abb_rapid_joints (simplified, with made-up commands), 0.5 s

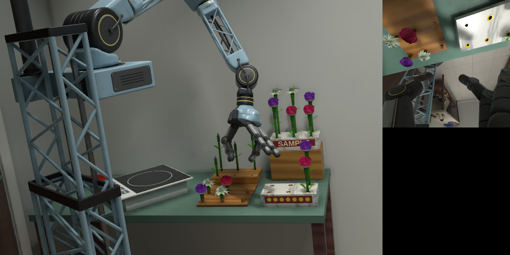R joints -16 66 -33 117 41 32 33, 470 -156 183, -38 -12 -92, 21 -98 5, 59, tips 0 -42 176, 30 122 159, 0 40 178, -30 123 159. Torso joints 847. Camera -715 -1321 666, 63 75 -21, 74 -66 -13
MoveAbsJ [-15.6,65.9,-32.7,116.8,41.2,32.1,32.7], v10, fine, tool0;
g_MoveTo 59.3;
Set_thumb [0.0,-42.5,175.7];
Set_index [30.3,122.3,159.2];
Set_middle [0.0,40.1,178.1];
Set_ring [-30.3,122.8,158.7];
Set_torso [846.8];

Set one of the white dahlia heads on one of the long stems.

MoveAbsJ [-21.6,73.9,-29.7,113.9,43.1,37.6,43.0], v300, fine, tool0;
g_MoveTo 60.4;
Set_thumb [0.0,-43.2,175.8];
Set_index [30.3,125.9,155.7];
Set_middle [0.0,41.0,178.2];
Set_ring [-30.3,124.7,156.9];
Set_torso [845.3];
